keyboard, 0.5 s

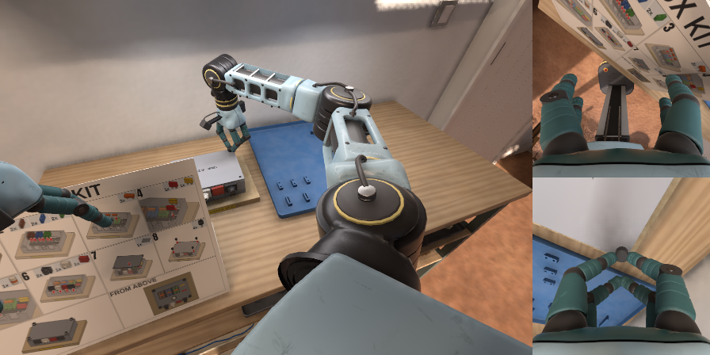R -95 444 589, 6 100 6, -71 0 71, 10, tips 19 -12 129, 19 14 130, -19 5 127, -19 -5 127. L -279 278 144, 0 100 0, 51 0 86, 112, tips 19 66 131, 19 -66 131, -19 -66 131, -19 66 131. Base. Head -59 45. Camera 543, 0 71 70, 100 0 0

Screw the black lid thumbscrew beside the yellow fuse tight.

R> d4 s17 e55 x10 thumb 0 -4 4 index 0 4 6 middle 0 4 6 ring 0 -4 7
